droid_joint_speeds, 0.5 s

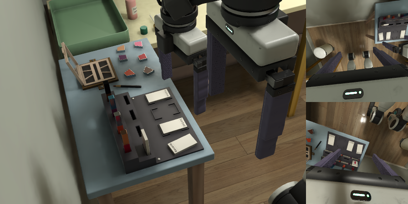R joints 79 55 -68 110 88 -105 46, 428 -263 163, 0 0 -100, -14 99 0, 128. L joints 117 6 -92 76 -64 98 -109, 440 -18 311, 0 0 -100, 0 -100 0, 128. Torso joints 262. Base. Camera 652 300 691, -19 -71 -68, -94 34 -9

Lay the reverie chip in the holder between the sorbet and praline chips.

[-0.33, -0.14, -0.17, -0.15, -0.36, 0.35, -0.02, 0.64, 0.00, 0.00, 0.00, 0.00, 0.00, 0.00, 0.00, 0.00, 0.000, 0.000, 0.000, 0.000]
